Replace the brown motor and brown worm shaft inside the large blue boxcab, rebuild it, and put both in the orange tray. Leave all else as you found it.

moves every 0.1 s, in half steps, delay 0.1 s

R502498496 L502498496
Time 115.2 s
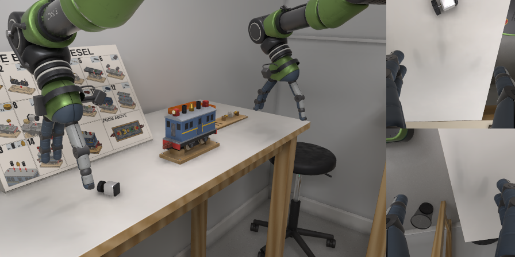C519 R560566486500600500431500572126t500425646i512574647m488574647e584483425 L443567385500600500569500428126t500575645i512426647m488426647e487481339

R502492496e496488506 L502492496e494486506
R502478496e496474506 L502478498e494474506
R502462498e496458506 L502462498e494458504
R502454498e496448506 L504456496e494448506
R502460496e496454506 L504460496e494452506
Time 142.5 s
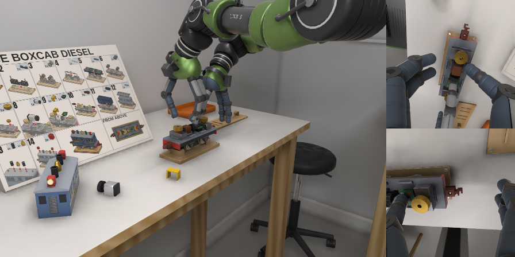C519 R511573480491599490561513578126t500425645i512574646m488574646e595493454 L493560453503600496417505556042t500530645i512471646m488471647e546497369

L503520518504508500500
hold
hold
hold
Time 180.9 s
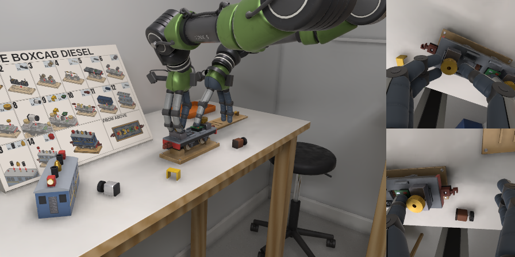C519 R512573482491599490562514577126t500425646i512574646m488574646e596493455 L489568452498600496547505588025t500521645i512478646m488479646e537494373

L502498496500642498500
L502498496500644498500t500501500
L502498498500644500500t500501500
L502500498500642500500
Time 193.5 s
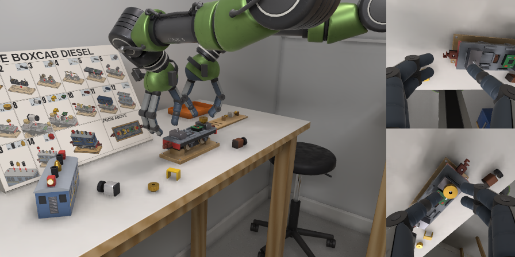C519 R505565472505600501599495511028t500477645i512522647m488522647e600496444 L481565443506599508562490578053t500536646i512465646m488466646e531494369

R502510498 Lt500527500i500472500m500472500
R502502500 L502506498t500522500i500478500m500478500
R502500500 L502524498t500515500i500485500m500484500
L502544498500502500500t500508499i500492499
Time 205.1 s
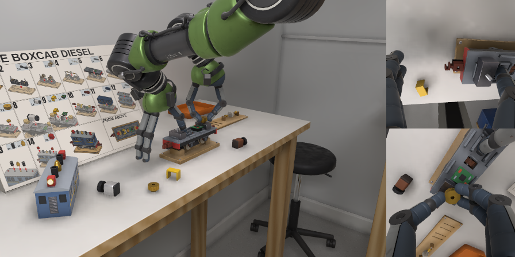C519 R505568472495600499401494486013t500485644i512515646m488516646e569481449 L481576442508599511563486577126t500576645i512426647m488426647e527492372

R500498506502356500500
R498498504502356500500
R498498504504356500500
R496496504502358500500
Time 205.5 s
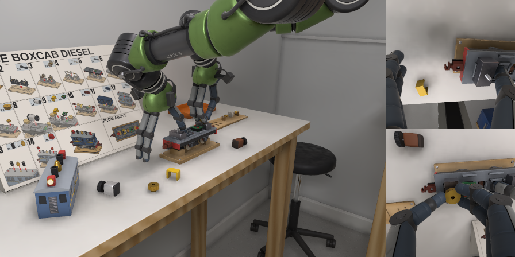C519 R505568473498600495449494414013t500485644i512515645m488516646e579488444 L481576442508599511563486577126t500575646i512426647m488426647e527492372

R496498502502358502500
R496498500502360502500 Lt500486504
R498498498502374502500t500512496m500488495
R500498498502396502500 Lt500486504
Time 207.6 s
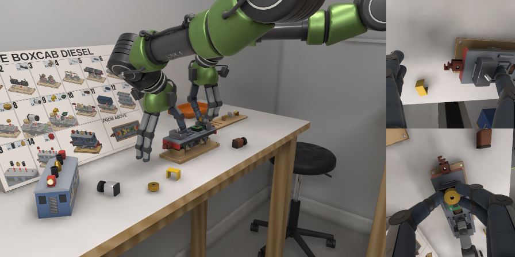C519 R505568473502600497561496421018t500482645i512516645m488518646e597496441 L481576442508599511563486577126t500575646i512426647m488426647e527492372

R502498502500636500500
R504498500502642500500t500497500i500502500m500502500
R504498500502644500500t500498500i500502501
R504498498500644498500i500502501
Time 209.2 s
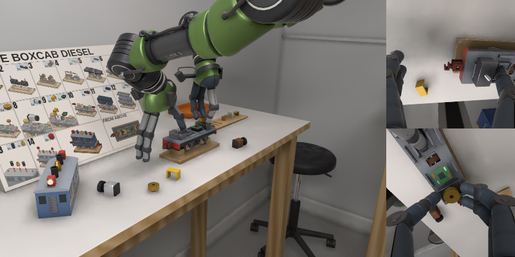C519 R505568472498600505466495594028t500477645i512522646m488523647e576484454 L481576442508599511563486577126t500575645i512426647m488426647e527492372

R498500498500642502500
R496500498500642502500
R496500500500642502500
R498500502500640502500
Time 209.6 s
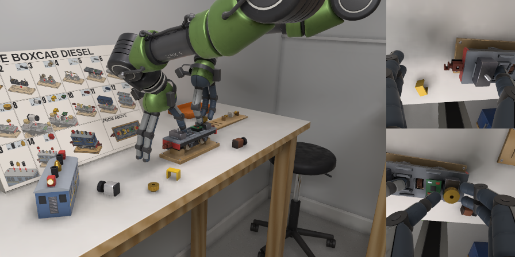C519 R505568472503600505551495586028t500477645i512522646m488523647e589492450 L481576442508599511563486577126t500575645i512426647m488426647e527492372

R500500502500624502500
R502500502500602502500
R502500500500564502500
R502500498500532502500
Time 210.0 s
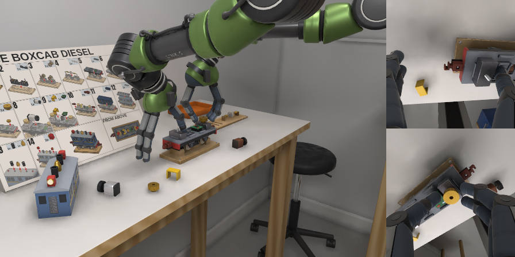C519 R504568472505600501597495525028t500477645i512522646m488523647e598496445 L481576442508599511563486577126t500575645i512426647m488426647e527492372

hold
R500500500
hold
Rt500504500i500496500m500495500
Rt500505500i500495500m500494500 Lt500488505
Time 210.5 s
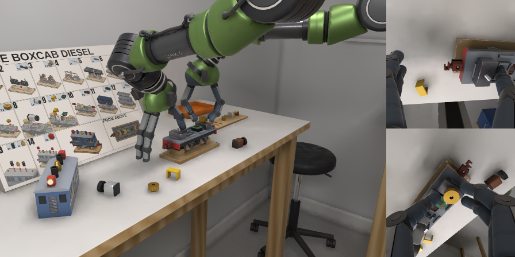C519 R504568472504600500599496511028t500477645i512522646m488523647e599496444 L481576442508599511563486577126t500575645i512426647m488426647e527492372

hold
Rt500501500i500499500m500498500
Rt500508497i500494498m500493497
Rt500516494i500488496m500487495 Lt500488504
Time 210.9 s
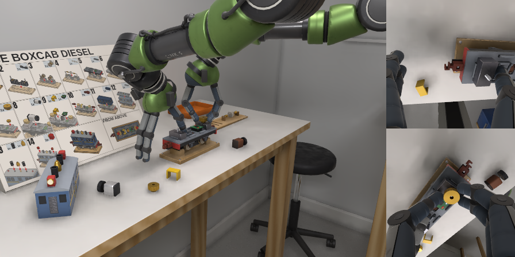C519 R504568472504600500599496511020t500481645i512518646m488518647e599496444 L481576442508599511563486577126t500575646i512426647m488426647e527492372

R502500500500494500500t500516494
R500498498500468500500t500513495i500491497
R500498498502436500500i500492497
R500498496502400500500t500513495i500491497
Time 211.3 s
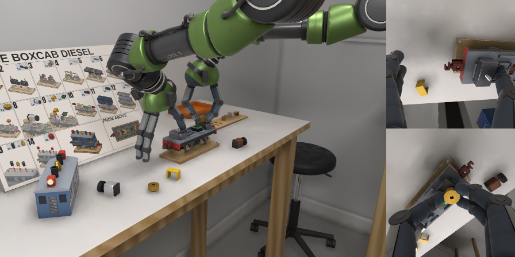C519 R504568472504600501597496522014t500484644i512515645m488515646e599496444 L481576442508599511563486577126t500575646i512426647m488426647e527492372

R502498496500376500500i500492497m500490497
R502498496498362498500t500514494i500491496m500489496
R504498498498358498500t500515494i500490496
R506496498498356500500t500514494
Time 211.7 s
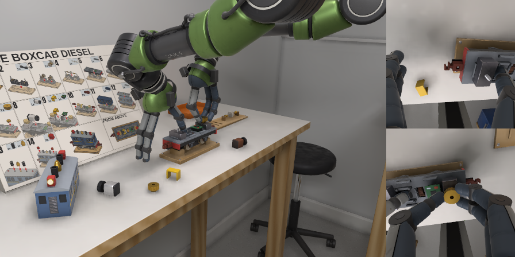C519 R505568472503600504565495576014t500484644i512515645m488515646e592493449 L481576442508599511563486577126t500575646i512426647m488426647e527492372

R506496498498356500500
R506496500500356498500
R506498500500358498500 Lt500487504
R504498502500358498500
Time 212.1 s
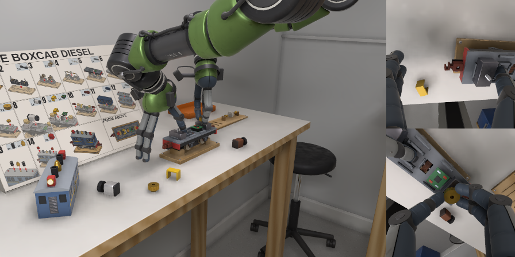C519 R505568472498600505471494596014t500484644i512515645m488515646e579486454 L481576442509599511563486577126t500575645i512426647m488426647e527492372

R504498502500358498500
R504496502500356498500
R504496504500358498500
R504498504500358498500
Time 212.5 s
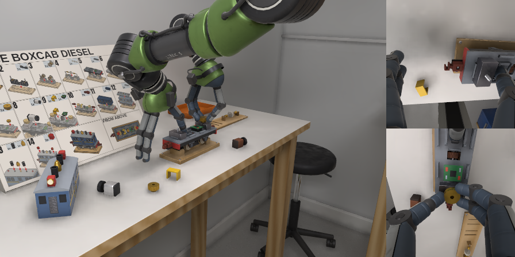C519 R505568472495600503413494549014t500484644i512515645m488515646e569480453 L481576442508599511563486577126t500575645i512426647m488426647e527492372

R502498504502358498500
R502496504502356498500t500511496i500491497m500491497
R502496504502356500500t500513495i500489496m500489496 Lt500487505
R500498504502356500500t500514495i500488496
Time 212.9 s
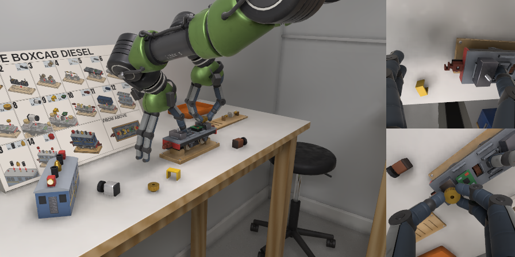C519 R505568472496600497412495453014t500484644i512515646m488515646e571482448 L481576442508599511563486577126t500575645i512426647m488426647e528492372

R500498504502358500500t500513495
R498498502502358500500
R498498502502358500500
R498498502502356500500t500511496i500489496m500489496
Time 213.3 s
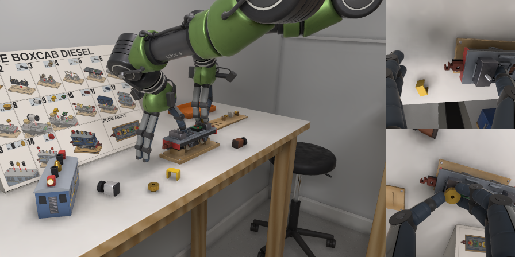C519 R505568473499600495469495405013t500485644i512515646m488515646e583490443 L481576442508599511563486577126t500575645i512426647m488426647e527492372

R498498500502358502500t500510496i500490496m500490496
R500498498502374502500
R500498498500398502500i500491496
R502498498500436502500i500491497m500491497
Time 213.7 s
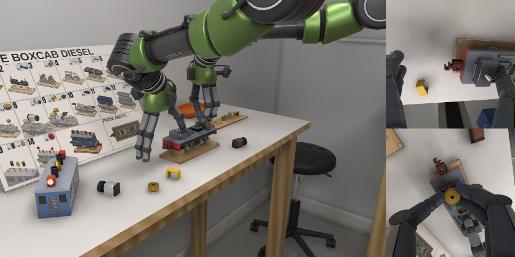C519 R505568473503600496552495415014t500484644i512515646m488515646e595495441 L481576442508599511563486577126t500575645i512426647m488426647e527492372

hold
R502500500m500490496
R502500500498498502500
hold
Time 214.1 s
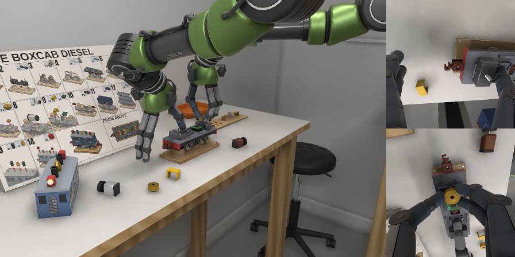C519 R504568473503600498574496433014t500484644i512515646m488515646e598496441 L481576442508599511563486577126t500575645i512426647m488426647e527492372

hold
R502500500498504500500t500508497i500493497m500492497
R502500500498512500500t500503499i500498499m500497499
R502498502498534500500t500499500i500501500m500501500
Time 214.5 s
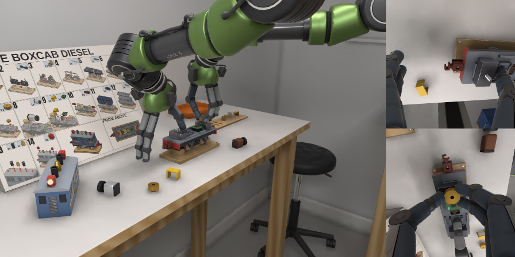C519 R504568473503600498574497432014t500484644i512515646m488516646e598496441 L481576442508599511563486577126t500575645i512426647m488426647e527492372

R500498504498564500500t500498500i500502500m500502500
R502500502498598500500t500497500i500503500m500503500
R502500502500624500500t500496500i500504500m500503500
R504500500500638500500t500497500i500504500 Lt500487505
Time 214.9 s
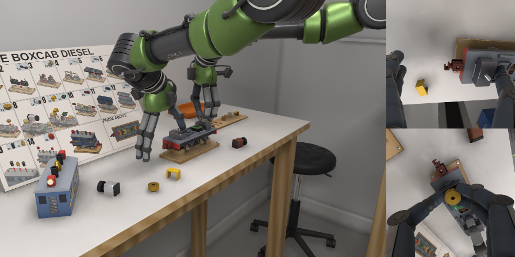C519 R505568473502600496539495408020t500481645i512517646m488519647e595495441 L481576442508599511563486577126t500575646i512426647m488426647e527492372

R504498500500642500500t500499500
R504498498500644500500m500501500
R504498496500644498500t500499501
R504498498500644498500t500498501i500501501m500501500
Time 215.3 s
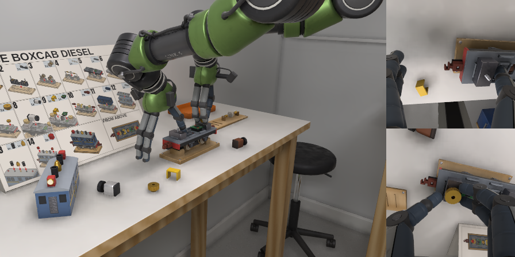C519 R505568473497600496455495411024t500479645i512521646m488521647e583490443 L481576442509599511563486577126t500575646i512426647m488426647e527492372

R504498498500642498500i500501501m500501500
R504498498498642498500t500498500i500501501m500501500 Lt500487504
R504498496498642500500i500501500
R502498496498644500500
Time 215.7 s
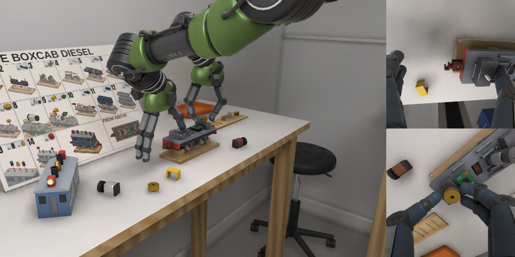C519 R505568472495600500402495479028t500477645i512522647m488522647e570482448 L481576442509599511563486577126t500575646i512426647m488426647e527492372

R502498496498644500500
R502498496498644498500
R500498498498642500500
R500498496498642500500
